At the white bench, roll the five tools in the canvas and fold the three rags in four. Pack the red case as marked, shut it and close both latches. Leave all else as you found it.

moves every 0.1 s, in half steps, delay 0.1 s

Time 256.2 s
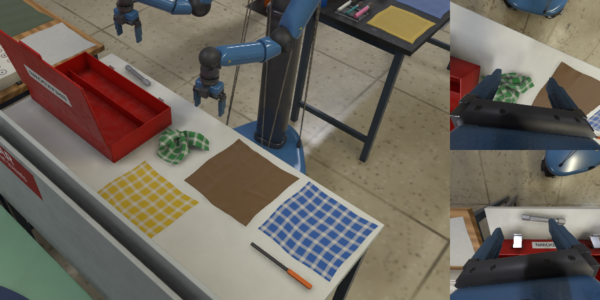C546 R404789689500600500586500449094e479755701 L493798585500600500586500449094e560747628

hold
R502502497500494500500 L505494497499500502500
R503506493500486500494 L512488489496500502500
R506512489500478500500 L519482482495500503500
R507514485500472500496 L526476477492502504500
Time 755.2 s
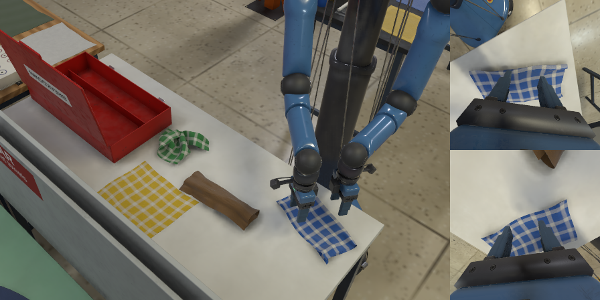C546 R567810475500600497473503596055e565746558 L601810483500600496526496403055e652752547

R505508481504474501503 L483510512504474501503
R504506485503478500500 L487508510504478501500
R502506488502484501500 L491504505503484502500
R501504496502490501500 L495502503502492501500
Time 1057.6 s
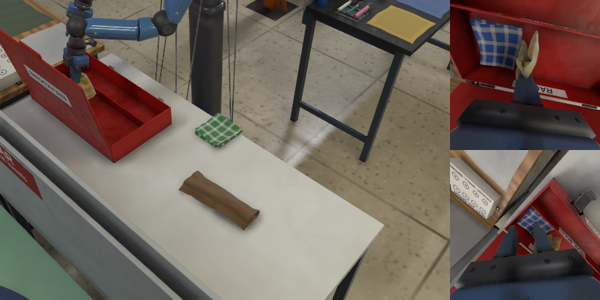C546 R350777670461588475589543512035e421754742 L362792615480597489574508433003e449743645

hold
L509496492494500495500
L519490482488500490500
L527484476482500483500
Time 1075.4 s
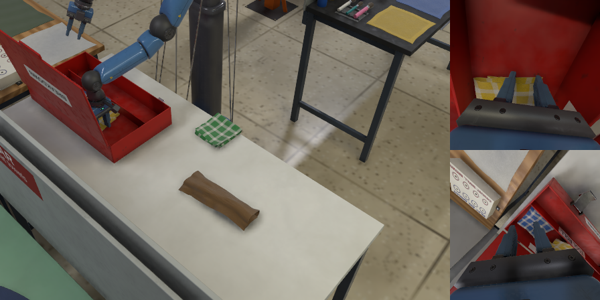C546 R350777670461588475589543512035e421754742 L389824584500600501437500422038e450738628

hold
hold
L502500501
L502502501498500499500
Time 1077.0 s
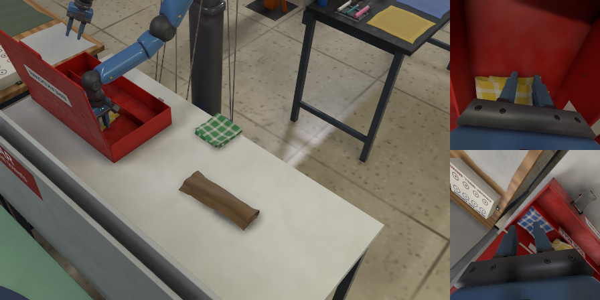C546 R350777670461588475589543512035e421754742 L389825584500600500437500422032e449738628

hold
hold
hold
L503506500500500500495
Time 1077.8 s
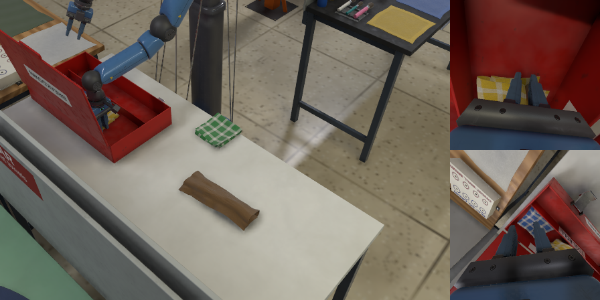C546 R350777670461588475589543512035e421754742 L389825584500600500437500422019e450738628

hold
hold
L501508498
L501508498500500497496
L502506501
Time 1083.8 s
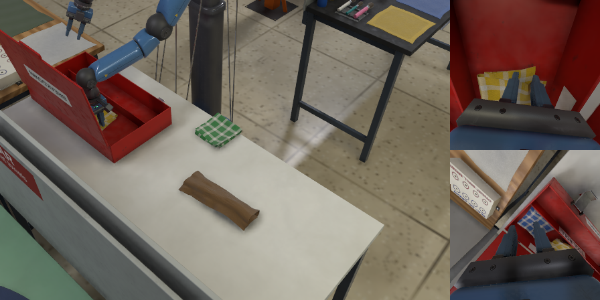C546 R350777670461589475589543512035e421754742 L385821584500600500429500430030e447736627

L512488497500488500500
L520498498500486500500
L517508498500488500500
L508516499500492500500
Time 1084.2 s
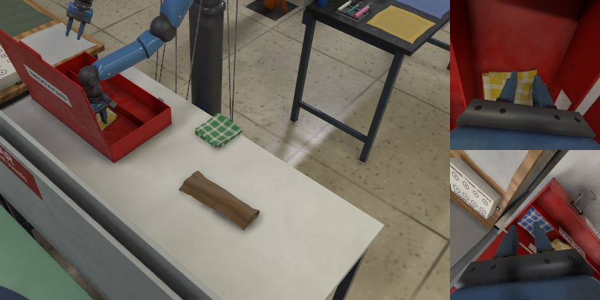C546 R350777670461588475589543512035e421754742 L388819583500600500435500424033e450739628

L503516500
L501510498
L500506500
hold
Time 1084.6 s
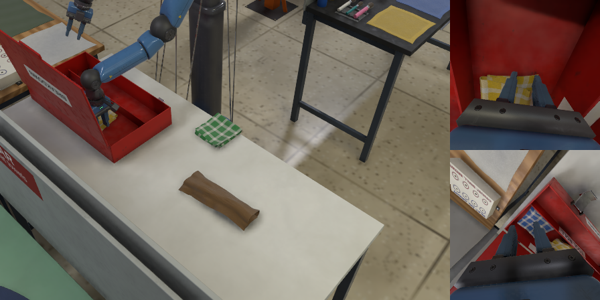C546 R350777670461588475589543512035e421754742 L389823583500600500437500423033e450739628

hold
hold
L500502503
L501506506
L502506504
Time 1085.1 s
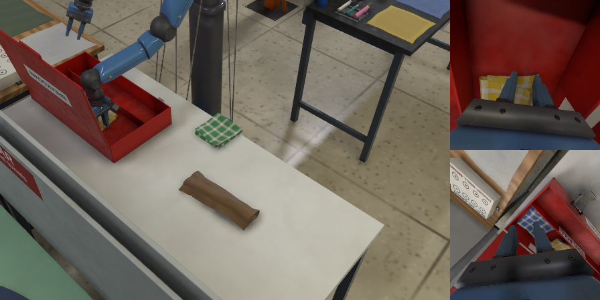C546 R350777670461588475589543512035e421754742 L389823583500600500437500423033e450739628

hold
L500500500
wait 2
L500502500
L500504500
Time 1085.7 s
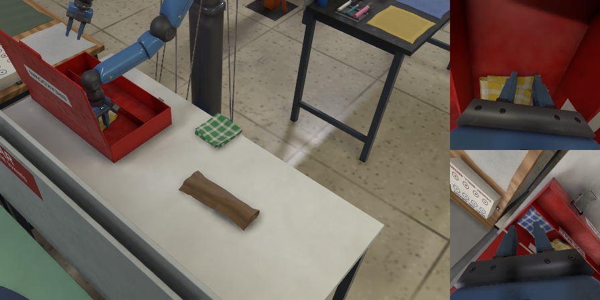C546 R350777670461588475589543512035e421754742 L389824584500600500437500423033e450739628

L500506500
L500506500
L500506500
L500506500
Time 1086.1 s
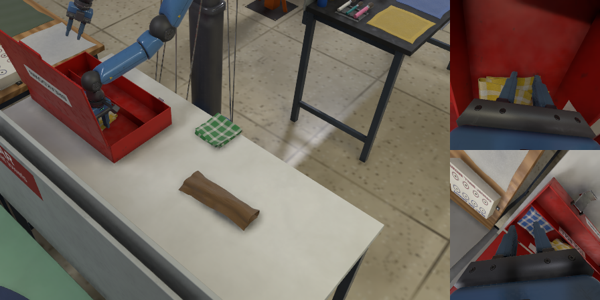C546 R350777670461588475589543512035e421754742 L389825584500600500437500423033e449738628

L500500500
hold
hold
hold
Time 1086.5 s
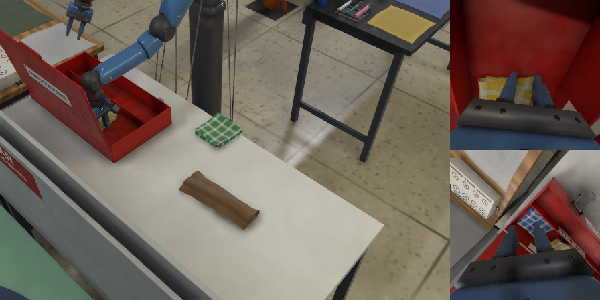C546 R350777670461589475589543512035e421754742 L389825584500600500437500423033e449738628

hold
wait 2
L500502500
L500504500
hold
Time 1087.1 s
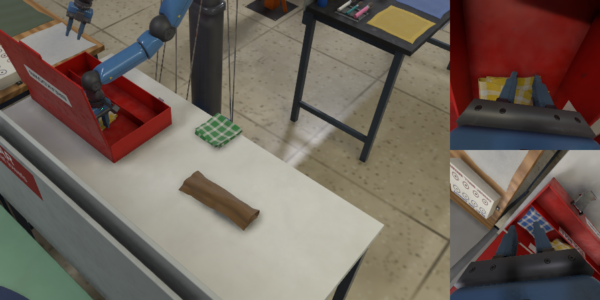C546 R350777670461588475589543512035e421754742 L389825584500600500437500423033e449738628

L502504501500500500494
hold
L500506500
hold
hold
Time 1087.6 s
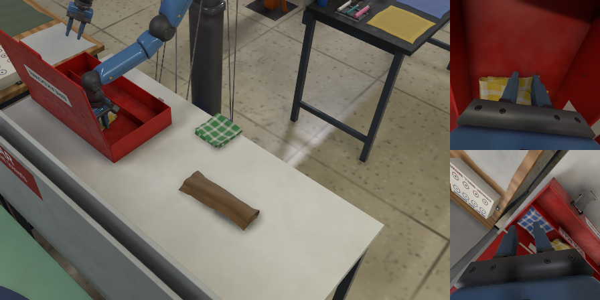C546 R350777670461588475589543512035e421754742 L389825584500600500437500423028e449738628

hold
L502504501500500500495
hold
L500506500500500500495
hold
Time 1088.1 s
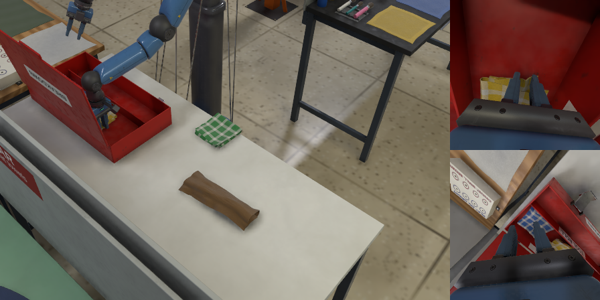C546 R350777670461588475589543512035e421754742 L389825584500600500437500423023e449738628

L503506500500500500494
hold
L500504500498500499496
hold
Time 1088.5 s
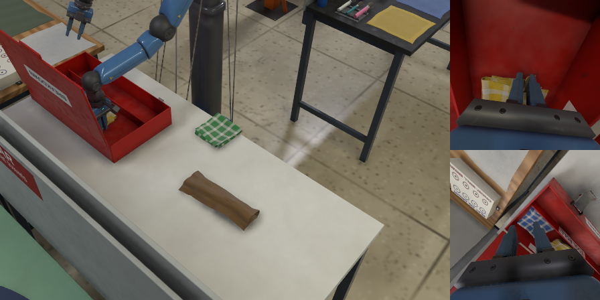C546 R350777670461588475589543512035e421754742 L389825584499600501436500423013e449738628

L501506498500500500497
hold
L502504501
hold
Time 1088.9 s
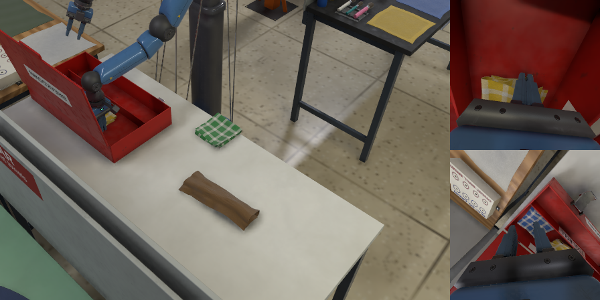C546 R350777670461588475589543512035e421754742 L389825584499600500436500423004e449738628

L502506501
hold
hold
hold
hold
hold
hold
hold
hold
hold
hold
hold
hold
hold
hold
hold
L502504501
hold
L502506501
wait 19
L502504501
hold
L502506501
hold
hold
hold
hold
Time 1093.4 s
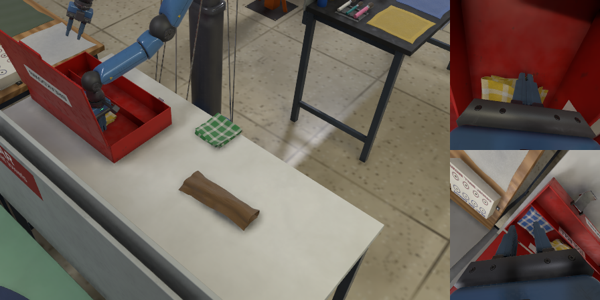C546 R350777670461588475589543512035e421754742 L389825584499600500436500423004e449738628

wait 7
L500500500
hold
hold
hold
L500500500
hold
hold
hold
L500500500500500500505
hold
L500500500500500500495
hold
hold
hold
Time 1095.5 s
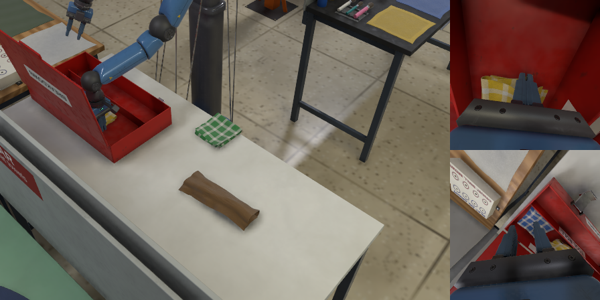C546 R350777670461588475589543512035e421754742 L389825584500600500436500423003e449738628

hold
hold
hold
hold
L502496501
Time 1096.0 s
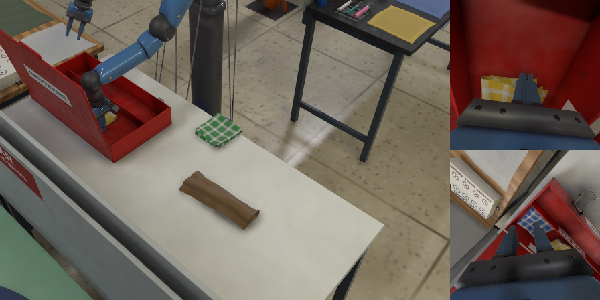C546 R350777670461588475589543512035e421754742 L388825584500600500436500423002e449738628

L500492503
L499486504497502500500
L496478505
L492478504496506502500
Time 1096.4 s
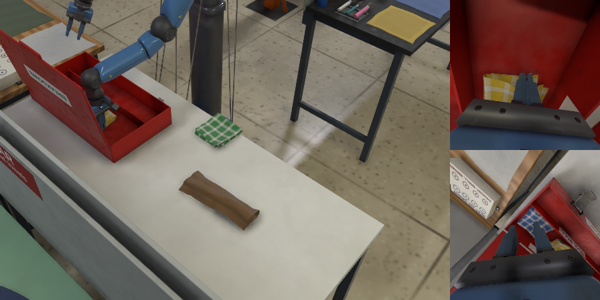C546 R350777670461589475589543512035e421754742 L388822584499600499436499423002e450739629

L486478504498508503500
L483480505498510503500
L482482503498512503500
L483484502498510503500
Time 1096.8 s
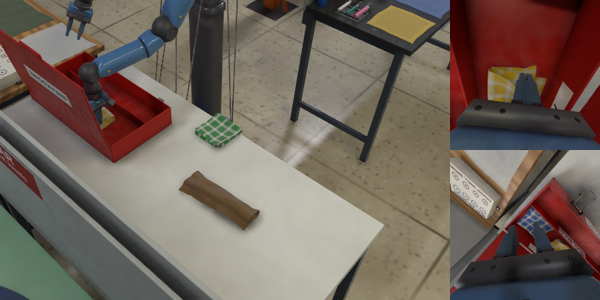C546 R350777670461588475589543512035e421754742 L385818585497600497431496428002e451740631

L482486501498510503500
L480494497496514502500
L479504494496516502500
L485512493499510502500
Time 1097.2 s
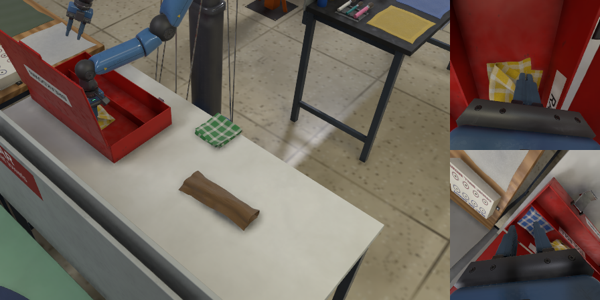C546 R350777670461588475589543512035e421754742 L381816585495600495424493435002e449739631

L493518492499506502500
L498520493
L502520494
L504516495
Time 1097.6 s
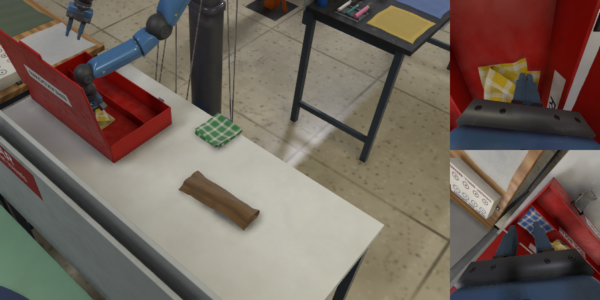C546 R350777670461589475589543512035e421754742 L379820583494600495422492438002e446737629

L502512497
hold
hold
hold
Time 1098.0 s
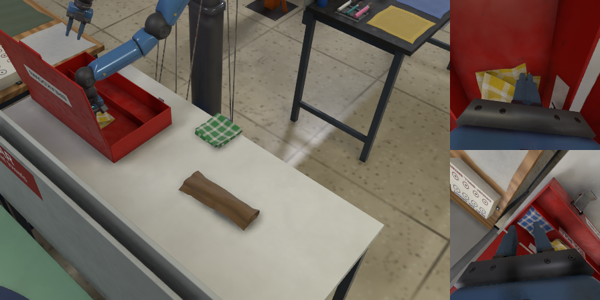C546 R350777670461589475589543512035e421754742 L380822583494600494422492438002e446736628

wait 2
L505498504503496500500
L507498508504492498500
L508498509504490495500
L510496510505488494500
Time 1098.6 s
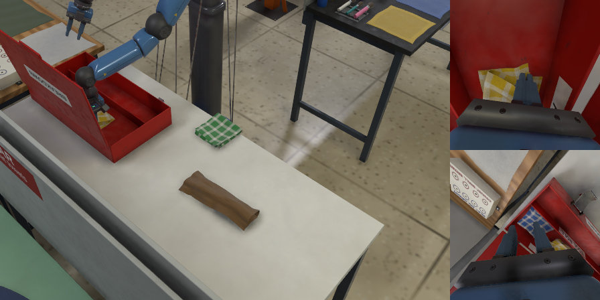C546 R350777670461588475589543512035e421754742 L381822584495600496424494435002e446736628

L511502509507488495500
L511508509505490497500
L508508506502494497500
L506506505502496497500
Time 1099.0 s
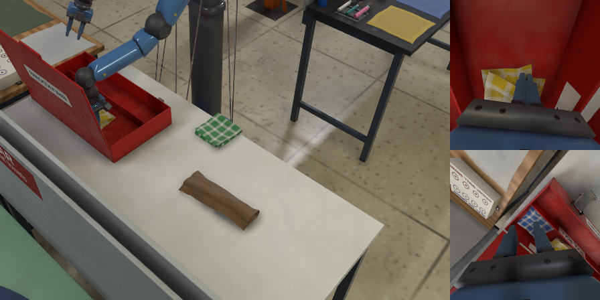C546 R350777670461588475589543512035e421754742 L383823586499600500430499429002e446736628

hold
hold
L503500500500498500526
hold
hold
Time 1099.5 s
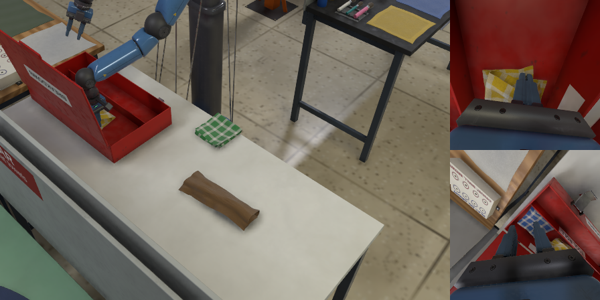C546 R350777670461588475589543512035e421754742 L384823586500600500431500427002e445736627

hold
hold
hold
hold
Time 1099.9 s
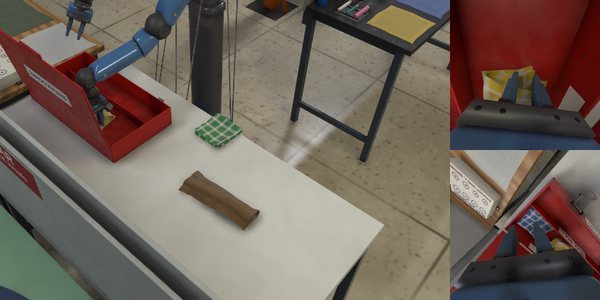C546 R350777670461588475589543512035e421754742 L384823586500600500432500427028e445736628

hold
L501494498498496499500
L503488500498494499500
L504484498500494500503
L505480497500492500500
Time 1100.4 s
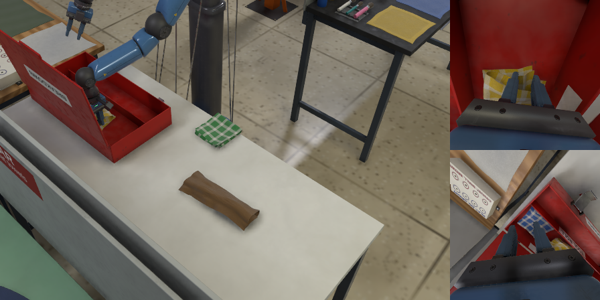C546 R350777670461589475589543512035e421754742 L384822586500600500433500426028e446736628

L507482495500492500500
L509490495500490500500
L512496492500488500500
L514498488500488500500
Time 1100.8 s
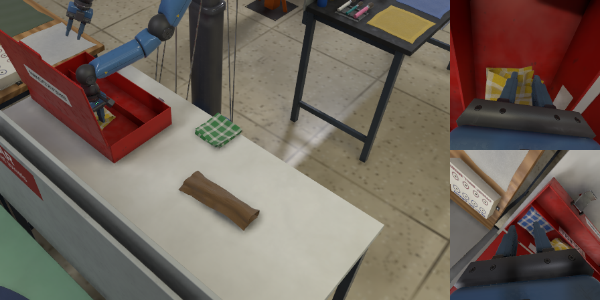C546 R350777670461588475589543512035e421754742 L386819585500600500438500421031e448738629

L513500490500490500500
L511502493500492500500
hold
hold
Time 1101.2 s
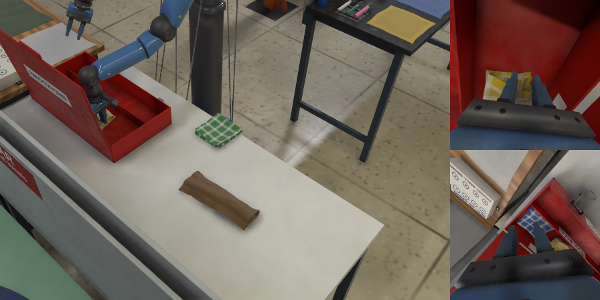C546 R350777670461588475589543512035e421754742 L388819583500600500445500417031e450739628

hold
L503502502
L505506507
L508508509
